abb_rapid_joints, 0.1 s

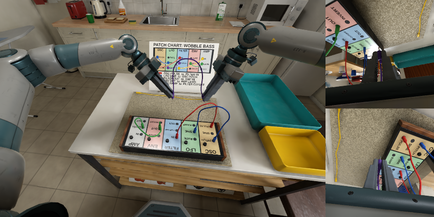R joints 100 43 -93 103 -68 77 -41, 575 -142 182, -10 33 -94, -98 -18 4, 10. L joints 91 37 -90 98 -54 60 -54, 582 16 181, -19 -68 -71, 96 -27 0, 10. Torso joints 692. Base. Head 6 47. Camera 135 8 566, 67 7 -74, 10 -100 0
T_ROB_R: MoveAbsJ [100.0,42.6,-93.5,103.5,-67.5,77.3,-40.7], vmax, fine, tool0;
T_ROB_R: g_MoveTo 10.3;
T_ROB_L: MoveAbsJ [91.0,36.8,-90.0,97.7,-54.5,59.9,-54.2], vmax, fine, tool0;
T_ROB_L: g_MoveTo 10.3;
Set_torso [692.1];
Set_base [0.0,0.0,0.0];
Set_head [5.5,47.2];

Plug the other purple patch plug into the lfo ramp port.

T_ROB_R: MoveAbsJ [94.6,46.7,-89.7,105.6,-61.8,73.4,-49.9], vmax, fine, tool0;
T_ROB_R: g_MoveTo 0.0;
T_ROB_L: MoveAbsJ [91.0,37.1,-90.6,103.9,-55.3,58.3,-52.8], vmax, fine, tool0;
T_ROB_L: g_MoveTo 0.0;
Set_torso [691.2];
